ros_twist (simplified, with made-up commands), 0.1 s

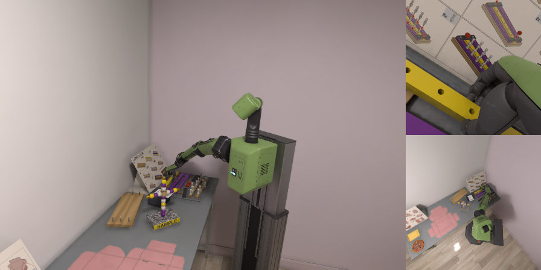R 15 -791 32, -1 1 -100, 61 -79 -1, 24, tips 15 28 124, 23 67 125, 7 67 125, -10 41 62. Base. Camera 948 735 895, -61 -75 -26, -79 61 6

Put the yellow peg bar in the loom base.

twist: {linear: {x: 0.000, y: 0.000, z: 0.000}, angular: {x: 0.00, y: 0.00, z: 0.00}}
gripper: {position: 0.009}
thumb: {thumb_x: 0.000, thumb_y: 0.000, thumb_z: 0.000}
index: {index_x: 0.000, index_y: 0.000, index_z: 0.000}
middle: {middle_x: 0.000, middle_y: 0.000, middle_z: 0.000}
ring: {ring_x: 0.000, ring_y: 0.000, ring_z: -0.018}
cmd_vel: {linear: {x: 0.000, y: 0.000}, angular: {z: 0.00}}
